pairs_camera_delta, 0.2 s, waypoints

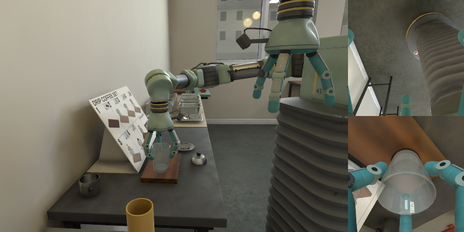R -45 128 741, 2 97 25, 17 25 -95, 57, tips 0 -36 146, 31 18 146, -32 18 147. L 228 -35 440, 2 97 25, -35 -23 91, 142, tips 0 82 147, 71 -41 147, -71 -41 147. Base. Camera 386, -2 -97 -25

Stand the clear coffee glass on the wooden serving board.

R: position x=+1 y=+5 z=+1 grip=-15 thumb thumb_x=+0 thumb_y=+10 thumb_z=-3 index index_x=-13 index_y=-7 index_z=-4 middle middle_x=+14 middle_y=-8 middle_z=-4 | L: position x=+0 y=+0 z=+0
